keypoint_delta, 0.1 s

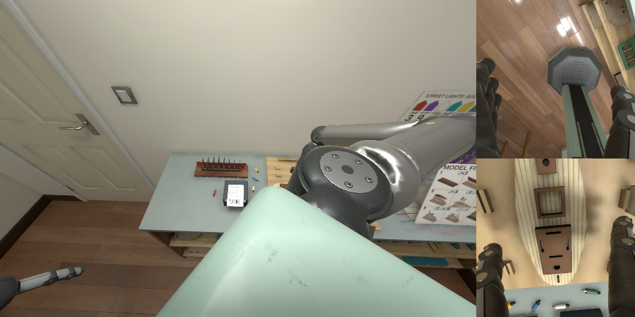R 300 698 433, 0 100 -3, -6 -3 -100, 126, tips 0 -74 146, 23 74 149, 0 72 147, -23 75 146. L -435 465 -13, 0 100 0, 63 0 78, 126, tips 0 76 145, 23 -74 147, 0 -74 147, -23 -74 147. Base. Head -51 49. Camera 768, 0 75 66, 100 0 0

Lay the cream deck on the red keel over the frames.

R500503500t500502499i500497498m500498499r500496500 L500500500 B500500500 E501500
